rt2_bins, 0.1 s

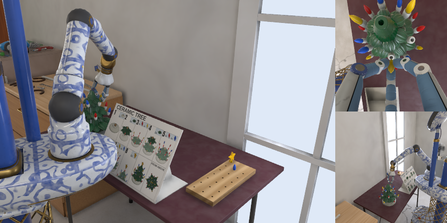R 277 498 984, -17 30 -94, 95 -20 -23, 8, tips 0 -13 147, 11 6 146, -10 6 147. Base. Camera -26 -1046 1514, 38 85 -37, 92 -40 1

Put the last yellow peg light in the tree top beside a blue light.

0 127 129 125 126 128 130 255 128 128 128 128 128 128 128 128 128 128 128 128
